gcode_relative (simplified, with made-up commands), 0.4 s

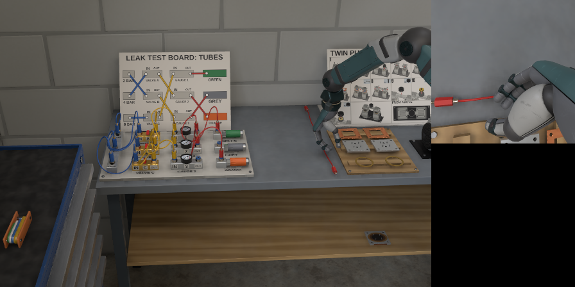R 325 -485 853, -44 41 -79, 58 -54 -61, 26, tips 15 26 124, 24 67 125, 6 68 125. Base. Camera 837 1035 1797, -6 -85 -52, -100 7 0

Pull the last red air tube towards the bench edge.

G91 G1 X0.1 Y7.2 Z-23.3 A0.0 B0.0 C0.0 S26.3
